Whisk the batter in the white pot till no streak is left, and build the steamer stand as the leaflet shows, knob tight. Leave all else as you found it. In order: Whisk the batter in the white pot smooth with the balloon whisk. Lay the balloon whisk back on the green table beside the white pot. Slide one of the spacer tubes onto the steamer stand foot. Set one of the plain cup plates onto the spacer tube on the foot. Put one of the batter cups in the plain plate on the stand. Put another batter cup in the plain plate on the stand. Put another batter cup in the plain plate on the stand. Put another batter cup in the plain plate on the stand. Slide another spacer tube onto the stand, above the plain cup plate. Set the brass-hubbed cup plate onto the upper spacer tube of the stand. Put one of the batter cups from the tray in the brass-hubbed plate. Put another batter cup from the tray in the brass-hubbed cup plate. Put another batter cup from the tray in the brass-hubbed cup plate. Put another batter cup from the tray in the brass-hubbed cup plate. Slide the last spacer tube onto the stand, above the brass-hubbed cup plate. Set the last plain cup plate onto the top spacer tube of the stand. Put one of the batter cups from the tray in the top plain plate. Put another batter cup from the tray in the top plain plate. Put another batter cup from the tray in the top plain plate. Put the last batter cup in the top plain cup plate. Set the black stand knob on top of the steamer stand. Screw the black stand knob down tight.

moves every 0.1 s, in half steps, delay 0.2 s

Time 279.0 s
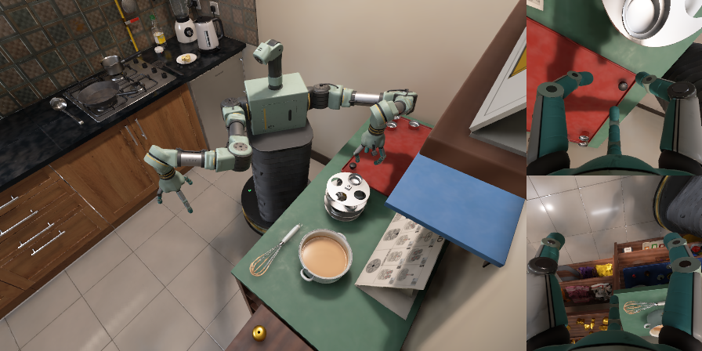C551 R402724404500600500599500517142t500418647i571541647m429541647e466685422 L603725454500600500405500470069t500543646i537479646m463479646e646691507

L587526634502488499500
L587530634502488499500
L587530632502490499500
L587532632502490499500
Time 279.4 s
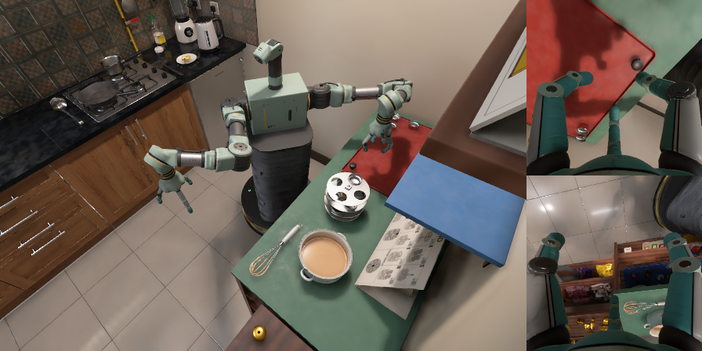C551 R402724404500600500599500517142t500418647i571541647m429541647e466685422 L617729473500600500407500464069t500543646i537479646m463479646e649695534

L587532632502490499500
L587532632500490500500
L587532632500488500500
L587532632499488498500e432504640
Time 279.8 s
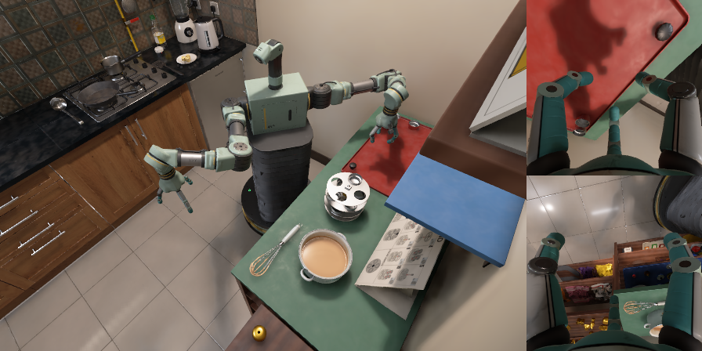C551 R402724404500600500599500517142t500418647i571541647m429541647e466685422 L630735492500600500409500459069t500543646i537479646m463479646e644698561

L587532632501488497500e430502623
L587534632501490497500e430506611
L587534632501490497500
L587534632502490499500
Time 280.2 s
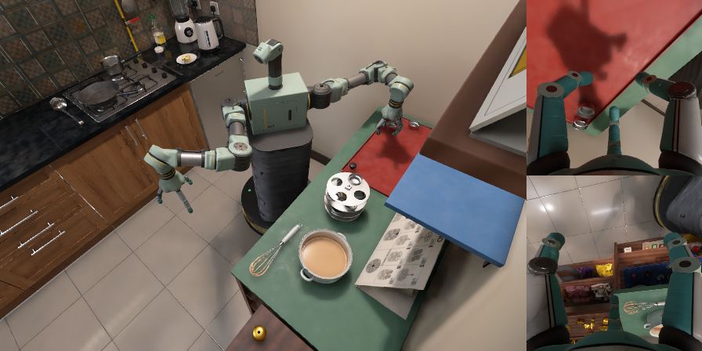C551 R402724404500600500599500517142t500418647i571541647m429541647e466685422 L643740512500600500411500454069t500543646i537479646m463479646e633699581

L587534632502490499500
L582532626500490500500e450502556
L573528614499492498500
L557522588499492498500
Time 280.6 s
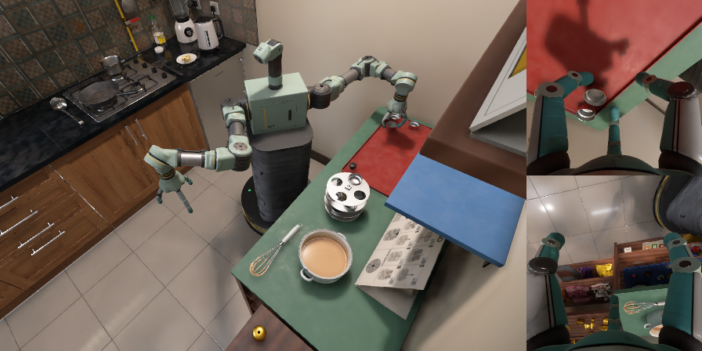C551 R402724404500600500599500517142t500418647i571541647m429541647e466685422 L657745531499600500414500449069t500543646i537479646m463479646e623698593

hold
L517504528
hold
L499498504
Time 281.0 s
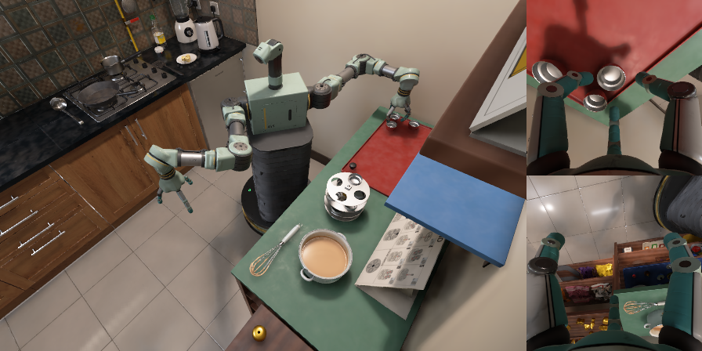C551 R402724404500600500599500517142t500418647i571541647m429541647e466685422 L665749543500600500416500446069t500543646i537479646m463479646e620699597

hold
hold
hold
hold
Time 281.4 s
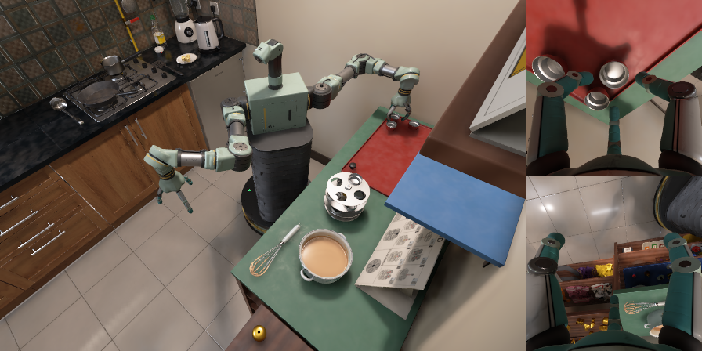C551 R402724404500600500599500517142t500418647i571541647m429541647e466685422 L666749544500600500416500446069t500543646i537479646m463479646e620699597

L496496499
hold
hold
hold
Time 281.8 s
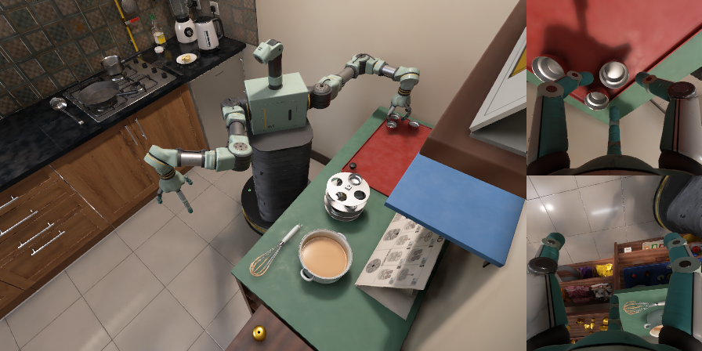C551 R402724404500600500599500517142t500418647i571541647m429541647e466685422 L666749544500600500416500446069t500543646i537479646m463479646e620699597

hold
L500528500500498500500
L502556499500494500500
L502574499e504546494
